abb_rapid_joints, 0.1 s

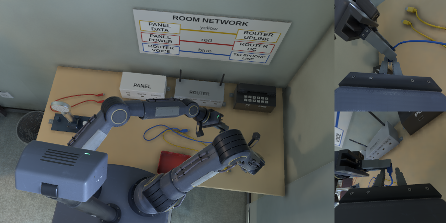R joints 40 30 -30 109 71 66 80, 378 -443 126, 68 44 -58, -6 -76 -65, 29. L joints -41 86 22 51 7 28 30, 404 -437 131, -7 -76 -64, 5 64 -76, 12. Torso joints 549. Base. Camera -102 -260 1471, 38 6 -92, 13 -99 -1
T_ROB_R: MoveAbsJ [40.5,30.0,-29.6,109.1,71.0,65.7,80.4], vmax, fine, tool0;
T_ROB_R: g_MoveTo 28.9;
T_ROB_L: MoveAbsJ [-40.8,85.8,22.3,50.6,6.7,27.6,29.6], vmax, fine, tool0;
T_ROB_L: g_MoveTo 11.7;
Set_torso [549.4];
Set_base [0.0,0.0,0.0];

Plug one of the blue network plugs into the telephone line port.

T_ROB_R: MoveAbsJ [40.4,30.0,-29.6,109.1,70.9,65.7,80.6], vmax, fine, tool0;
T_ROB_R: g_MoveTo 0.0;
T_ROB_L: g_MoveTo 0.0;
Set_base [0.1,0.1,0.0];
